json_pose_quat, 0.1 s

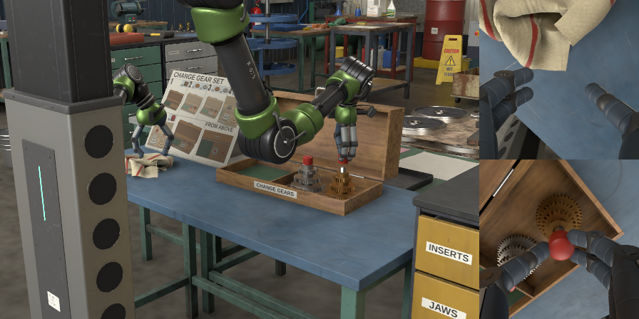R 613 -165 131, -1 -1 -100, -59 -81 2, 17, tips 0 -17 143, 12 17 146, -12 17 146. L 394 383 82, -1 1 -100, 78 -63 -2, 54, tips 0 36 145, 12 -35 147, -12 -35 147. Base. Camera -733 -1085 600, 69 67 -29, 69 -72 -1
{"right": {"position": [0.613, -0.165, 0.131], "rotation": [0.008, 0.950, -0.311, -0.003], "gripper": 0.017, "thumb": [0.000, -0.017, 0.143], "index": [0.012, 0.017, 0.146], "middle": [-0.012, 0.017, 0.146]}, "left": {"position": [0.394, 0.383, 0.082], "rotation": [0.009, -0.903, -0.430, 0.004], "gripper": 0.054, "thumb": [0.000, 0.036, 0.145], "index": [0.012, -0.035, 0.147], "middle": [-0.012, -0.035, 0.147]}, "base": [0.000, 0.000, 0.000]}

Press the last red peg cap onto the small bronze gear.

{"right": {"position": [0.612, -0.162, 0.115], "gripper": 0.002, "thumb": [0.000, 0.007, 0.132], "index": [0.012, -0.004, 0.137], "middle": [-0.012, -0.006, 0.136]}, "left": {"gripper": 0.055, "thumb": [0.000, 0.038, 0.145], "middle": [-0.012, -0.036, 0.147]}}
